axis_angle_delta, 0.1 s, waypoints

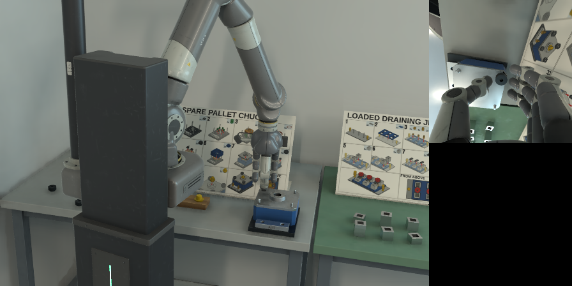R 437 -168 859, 4 1 -100, 94 35 4, 34, tips 0 -29 176, 30 27 179, 0 28 178, -30 28 178. Base. Camera -1125 -732 1575, 85 41 -34, 44 -90 3

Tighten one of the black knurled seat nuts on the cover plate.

position: 0.1 -0.1 0.0; rotation: 0.01 0.03 1.00 15.7; gripper: 3.4; thumb: 0.0 0.0 0.0; index: 0.0 0.0 0.0; middle: 0.0 0.0 0.0; ring: 0.0 0.0 0.0
base: 0.0 0.0 0.0
